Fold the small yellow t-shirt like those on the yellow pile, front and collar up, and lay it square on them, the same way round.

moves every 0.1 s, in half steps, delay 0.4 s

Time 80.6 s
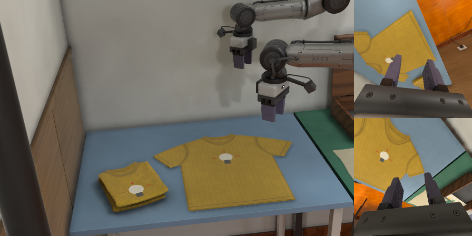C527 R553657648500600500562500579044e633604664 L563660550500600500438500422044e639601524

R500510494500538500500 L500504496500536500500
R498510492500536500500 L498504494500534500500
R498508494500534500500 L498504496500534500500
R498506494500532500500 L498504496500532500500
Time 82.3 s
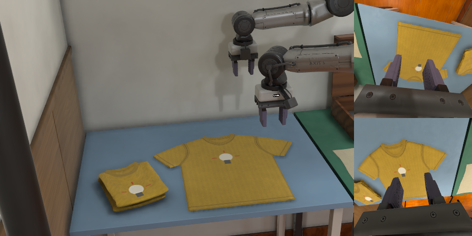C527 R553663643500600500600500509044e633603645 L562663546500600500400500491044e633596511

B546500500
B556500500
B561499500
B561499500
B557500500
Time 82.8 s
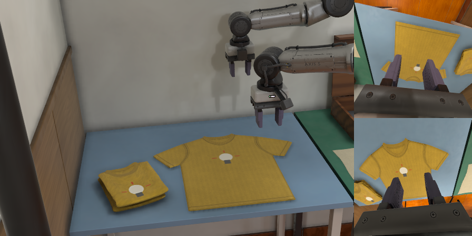C527 R548663642500600500600500510044e628603645 L557663546500600500400500491044e627596511

B548500500
B535500500
B519500499
hold
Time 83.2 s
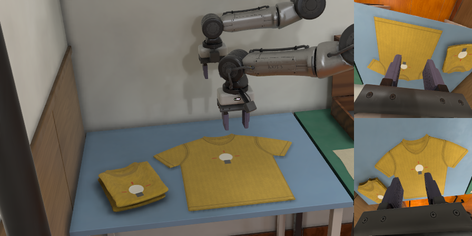C527 R523663641500600500600500510044e604603643 L532663544500600500400500491044e603596509

hold
hold
hold
hold
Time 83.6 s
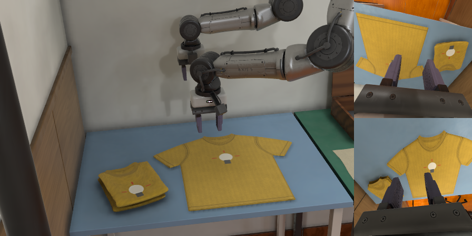C527 R507663639500600500600500509044e588603641 L516663542500600500400500491044e587596507

hold
hold
R500506500 L500506500
R500514500e500514500 L500514500e500514500
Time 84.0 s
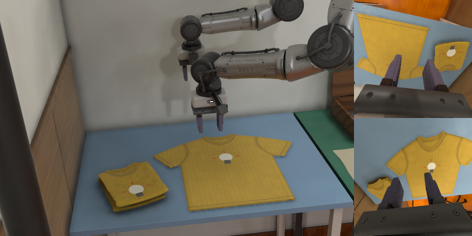C527 R508663639500600500600500509044e588603641 L517663543500600500400500491044e588596507

R500526500e500528500 L500526500e500528500
R500536500e500540500 L500536500e500540498
R500544500e500542500 L500544500e500542500
R500554500e498544500 L500552500e500544504
R500552500e498544500 L500552502e500544504
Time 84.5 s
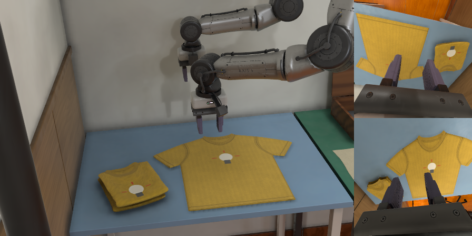C527 R508664639500600500600500509044e588604641 L517664543500600500400500491044e587597508

R500546500e500544500 L500548500e500544500
R500542500e500544500 L500542500e500544498
R500542500e500544500 L500542500e500544500
R500544500e500544500 L500544500e500544500
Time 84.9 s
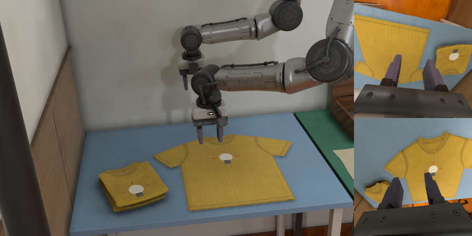C527 R508674639500600500600500509044e588612642 L517673543500600500400500491044e587605508

R500546500e500544500 L500546500e500544500
R500544500e500544500 L500544500e500544500
R500544500e500544500 L500544500e500544500
R500540500e500544500 L500542500e500544500
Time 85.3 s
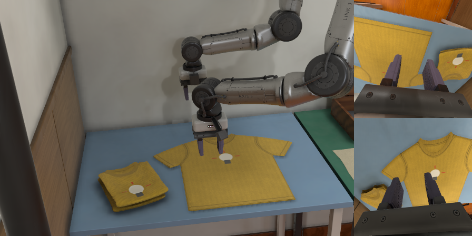C527 R508683639500600500600500509044e588621642 L517683543500600500400500491044e587615508

R500542500e500544500 L500542500e500544500
R500544500e500544500 L500544500e500544500
R500544500e500544500 L500544500e500544500
R500542500e500544500 L500542500e500544500
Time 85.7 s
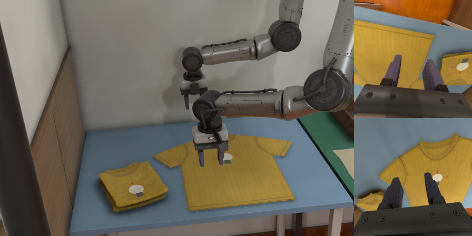C527 R508692639500600500600500509044e588630642 L517692543500600500400500491044e587624508

R500544500e500544500 L500542500e500544500
R500544500e500544500 L500544500e500544500
R500544500e500544500 L500544500e500544500
R500542500e500544500 L500544500e500544500
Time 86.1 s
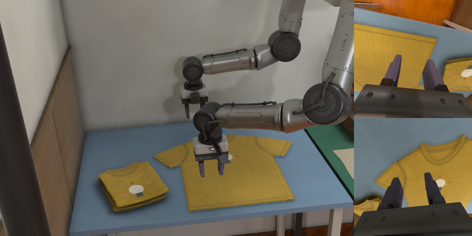C527 R508701639500600500600500509044e588640642 L517701543500600500400500491044e587633508

R500540500e500544500 L500540500e500544498
R500534500e502544500 L500534500e500542496
R500526500e502538500 L500524500e502536496
R500514500e502522500 L500514500e500520498
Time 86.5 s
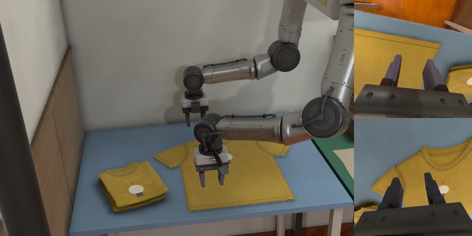C527 R508710639500600500600500509044e588649642 L517710543500600500400500491044e587642508

hold
hold
hold
hold
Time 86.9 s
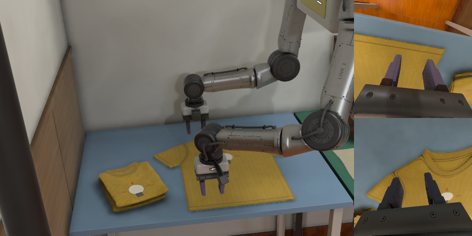C527 R508717639500600500600500509044e588657642 L517717543500600500400500491044e587650507

R500510500 L500508500
R500518498 L500516500
R500524496 L500524500
R500526496 L500528500
R500528496 L500530500
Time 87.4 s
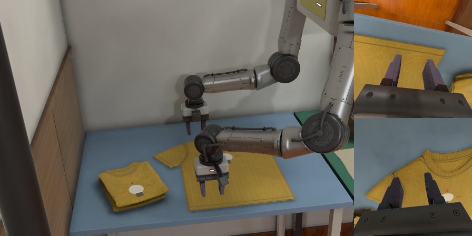C527 R508718639500600500600500509044e588658642 L517718543500600500400500491044e587651507

R498528496 L500528500
R498524496 L500524500
R500520496 L498520500
R500516498 L500516500
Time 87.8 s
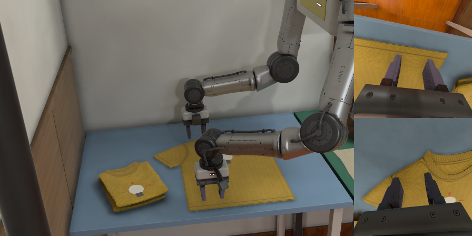C527 R508722639501600500600499509044e587658642 L517722543500600500400500491044e587651509

R500510500 L500510500
R500508500 L500508500
R500508500 L500508500
R500508500 L500508500
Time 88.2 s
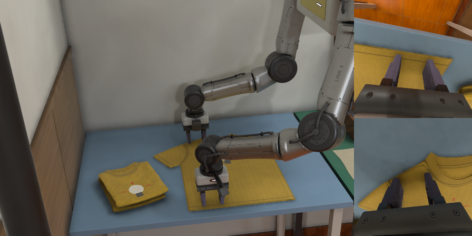C527 R508727638500600500600500509044e586658641 L516727543500600500400500491044e586652511

R500508500 L500508498
L502508498500500500497
R502508500 L502508498500500500509
hold
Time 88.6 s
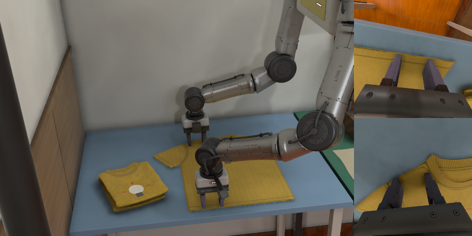C527 R508729638500600500600500509044e585657642 L516729543500600500400500491044e585652512

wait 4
R502508500500500500493 L502508498500500500493
hold
hold
L504508498500500500504
R504508500
hold
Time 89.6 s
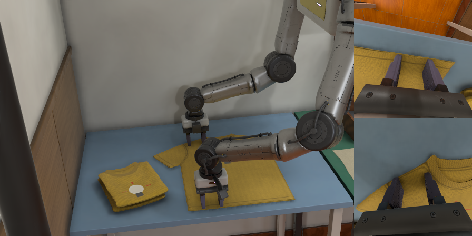C527 R507729638500600500600500509044e585657642 L516729543500600500400500491044e585652512

R506508500500500500493 L504508500500500500494
hold
hold
hold
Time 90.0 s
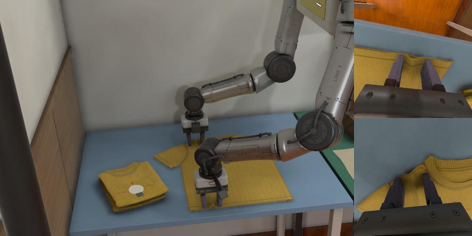C527 R507729638500600500600500509038e585657642 L516729543500600500400500491037e585652512

L506508498
hold
R504508500500500500494 L506508498500500500494
hold
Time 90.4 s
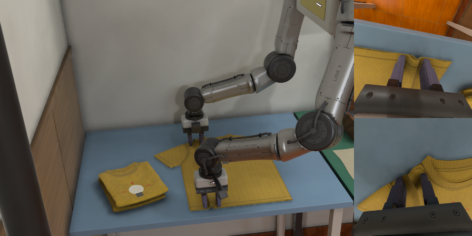C527 R507729638500600500600500509031e585657642 L516729543500600500400500491031e585652512

hold
hold
hold
hold
R506508500502500500494 L504508498500500498493
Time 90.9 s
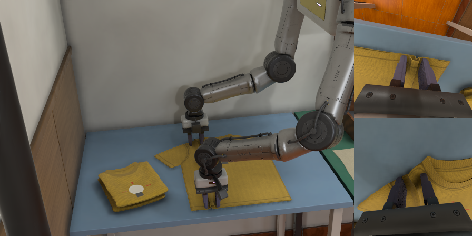C527 R507729638500600500600500509031e585657641 L516729543499600500400499491026e585652512

hold
R504508500500500500500
hold
R504508500500500500493 L506508498500500500494
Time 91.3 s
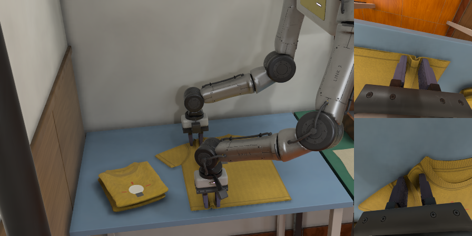C527 R507729638500600500600500509022e585657641 L516729543499600500400499491026e585652512

hold
R506508500
hold
R506508500500500498494 L506508498500500500494
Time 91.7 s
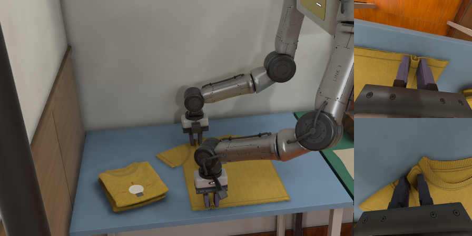C527 R507729638500600500600500509016e585657641 L516729543500600500400500491015e585652512

hold
hold
hold
hold
hold
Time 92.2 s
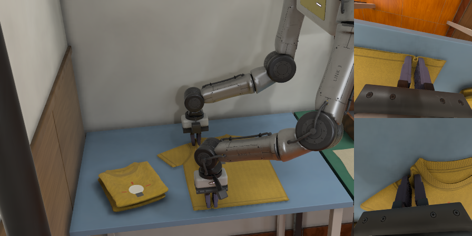C527 R507729638500600500600500509007e585657641 L516729543500600500400500491008e585652512

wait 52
R506504500 L506504498
R506498500 L508498498
R506494500 L508494498
R506490500 L506490500
R508482502500500500495 L508482500
R514476503 L512476501
R516474501 L516472501
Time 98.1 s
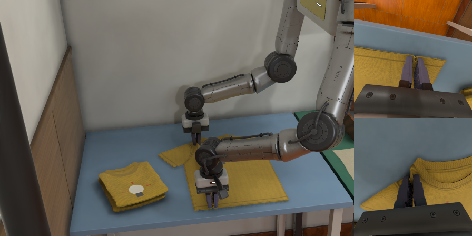C527 R508729638500600500600500509006e585658641 L517729543500600500400500491007e586652512

R518474501 L516472501
R520472503 L520472503
R524470503 L526472504
R530470504 L530472502
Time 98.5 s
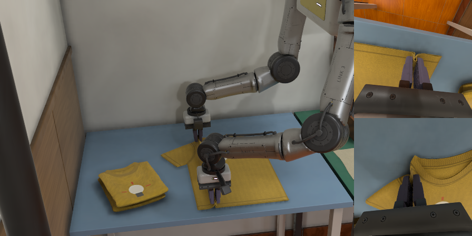C527 R510725638500600500600500509006e588658641 L519725543500600500400500491007e588652509

R530470502 L530470502
R528472502 L528470504
R526470504 L528470504
R528470504 L528472504
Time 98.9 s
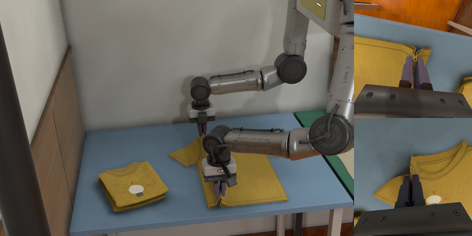C527 R514719638500600500600500509004e594659640 L523719543499600500400499491007e592652506

R528470502 L526470502
R528470502 L528470502
R528470504e530500506 L528470504
R528472504 L528470504
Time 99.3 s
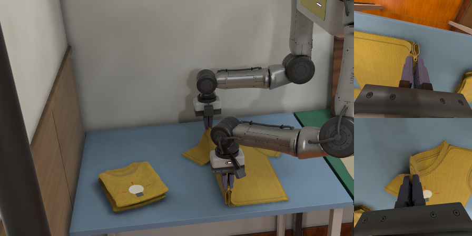C527 R520712639500600500600500509004e601659639 L529712544499600500400499491007e597652502

R528472506 L528470504
R528470502 L528470502
R528470502 L528472502
R528470504 L530472504
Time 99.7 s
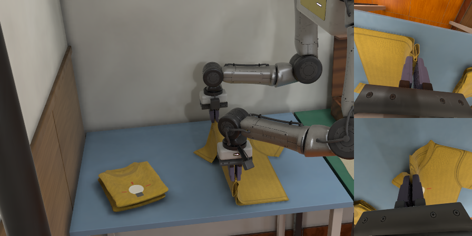C527 R526706639500600500600500509004e607659639 L535706544499600500400499491007e601651499

R528470504 L528470504
R528470504 L528470502e520500493
R528470502 L528470502
R528470504 L528470504
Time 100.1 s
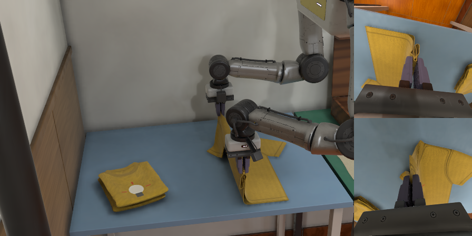C527 R532700640500600500600500509004e613659639 L541700545500600500400500491007e605650496

R528470504 L526470504
R524474503 L524474503
R520480501 L520480501
R518482501 L518482501
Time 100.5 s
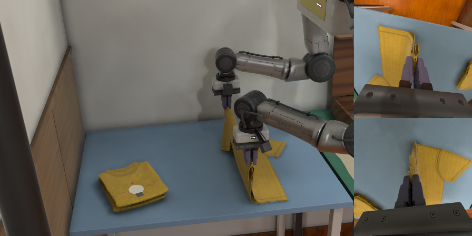C527 R538693640500600500600500509004e618658639 L547693545499600500400499491007e609650494

R516482501 L516482501
R510488503 L512488501
hold
hold
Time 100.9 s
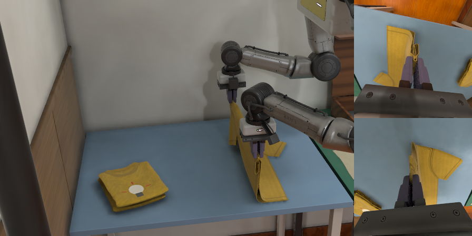C527 R543688641500600500600500509004e622658638 L551688546499600500400499491007e612649492

hold
R500500500
hold
hold
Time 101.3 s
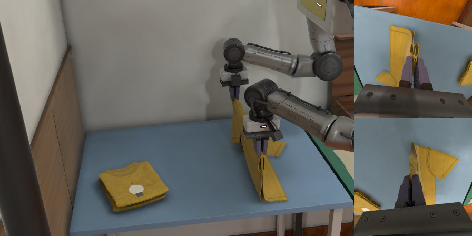C527 R544686641500600500600500509004e624657638 L553686546500600500400500491007e613648491

hold
hold
hold
hold
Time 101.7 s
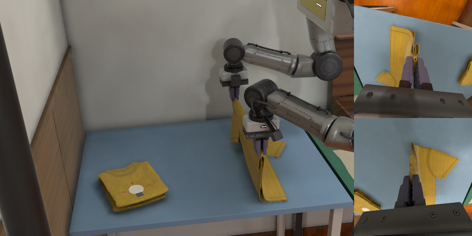C527 R544686641500600500600500509004e624657638 L553686546500600500400500491007e613648491

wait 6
Re501500512
Re500502528
Re500504532
hold
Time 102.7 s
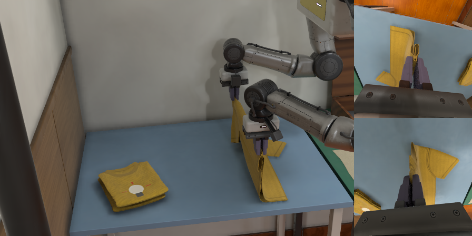C527 R544686641500600500600500509004e624657638 L553686546500600500400500491007e613648491

L500500500
hold
hold
hold
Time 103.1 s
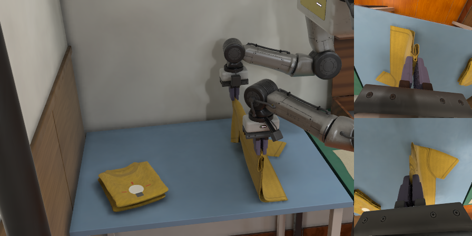C527 R544686641500600500600500509004e624657642 L553686546500600500400500491007e613648491

B504500500
B515500500
B527500500
B531500500
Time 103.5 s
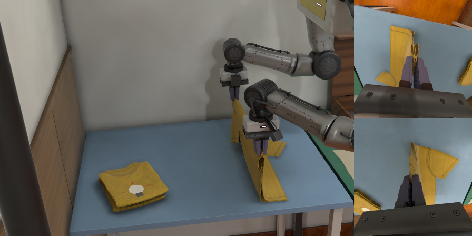C527 R544686641500600500600500509004e624658643 L553686546500600500400500491007e613648491

B523500500
hold
hold
hold
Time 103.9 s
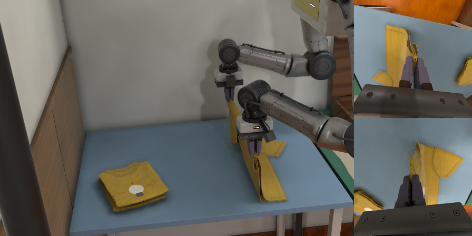C527 R538686640500600500600500509004e619658642 L546686545500600500400500491007e608648491

hold
hold
hold
hold
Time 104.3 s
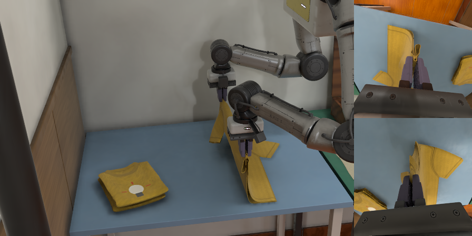C527 R534686640501600500600499509004e613658642 L542686545500600500400500491007e602648490

hold
R494506500500500498500 L494506500500500498500
R490512499500500496500 L490512499500500496500
R486516499500500494500 L486516499500500494500
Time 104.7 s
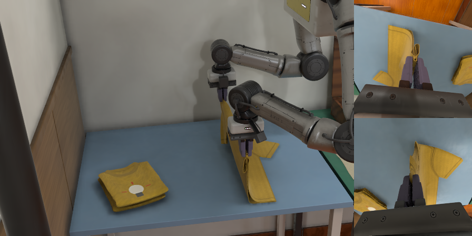C527 R534686640500600500600500509004e613658642 L542686545500600500400500491007e602648490

R486516499500500494500 L486516499500500494500
R484518497500500492500 L486518497500500492500
R484520497500500492500 L484520497500500492500
R482522499501500490500 L482522499501500490500
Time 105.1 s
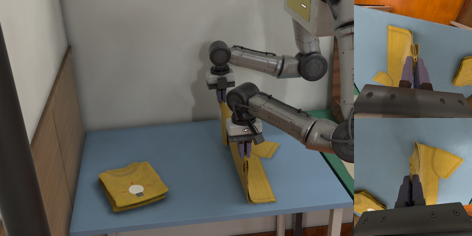C527 R532688640502600500600498509004e612658642 L541688545501600500400501491007e601649491

R482522499503500490500 L482522499503500490500
R480522499503500490500 L480522499503500490500
R480524497501500488500 L478524497501500488500
R480526497501500486500 L478526497501500486500
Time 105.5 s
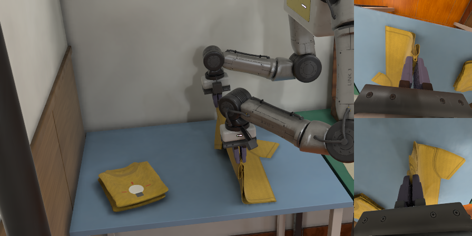C527 R529692640508600500599492509004e607659641 L538692544507600500401507491007e598649492

R478526499501500486500 L478526499501500486500
R478528499501500486500 L478526497501500488500
R478528497501500486500 L480528499501500486500
R480528499503500486500 L478528499501500486500
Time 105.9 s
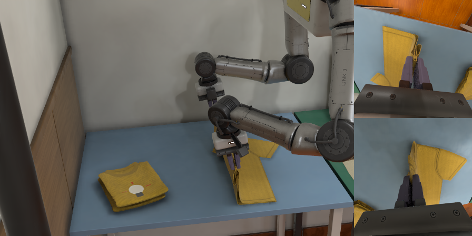C527 R525697639516599501598484509004e600659641 L534697544516599501402516492007e593650495

R478528499503500486500 L478530499503500486500
R478530497501500486500 L478530497503500486500
R478530497501500486500 L480530497501500486500
R480530497501500486500 L478528497501500486500
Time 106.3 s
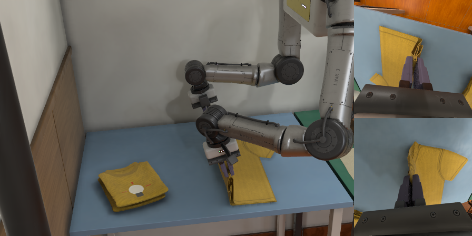C527 R521703639526597502596474509004e591659640 L529703544525597502404525492007e587651499

R480528499501500486500 L478528497501500486500
R480528497501500488500 L478528499501500488500
R480528497503500488500 L480528499501500488495
R482528499503500488500 L482528499501500488500
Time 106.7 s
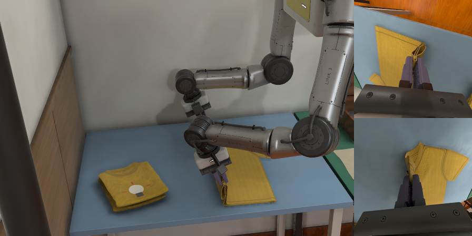C527 R516709638536593503593464508004e582659640 L525709543535594503407535492007e580651503

R482528499501500488500 L482528497501500490500
R482526499501500490500 L484526499501500490500
R484524497501500490500 L484526497501500490500
R486524499500500492500 L484524499501500490500
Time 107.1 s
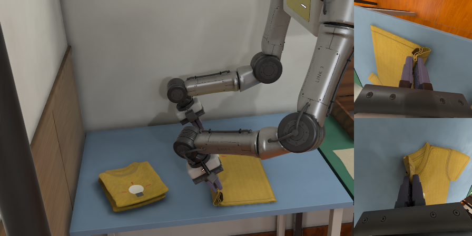C527 R512715638544589504589455508004e573657640 L521715543544590504411544492007e573650508

R486522499500500492500 L486522497500500492500
R488522499500500492500 L488520499500500494500
R488520497500500492500 L490520497500500494500
R490518497500500494500 L488518499500500494500
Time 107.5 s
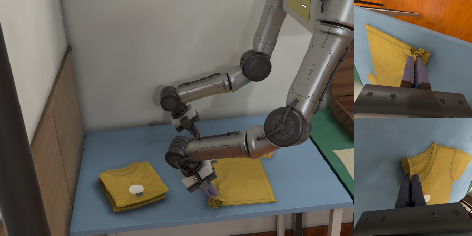C527 R509720638551586504585449508004e563654641 L517720543551586504414551493004e565649514

R490514499500500496500 L490516499500500494500
hold
R498504500500500498500
hold
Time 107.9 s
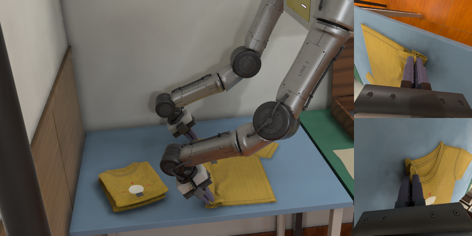C527 R506725637556583505582444508004e555651641 L515725542555583504417555493004e559647519

hold
hold
hold
R502500500
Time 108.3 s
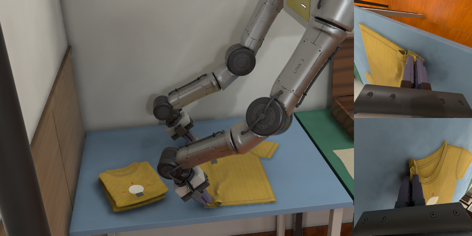C527 R505726637557582505581442508004e550649642 L514726542557582504418557493004e555645523

hold
hold
hold
hold
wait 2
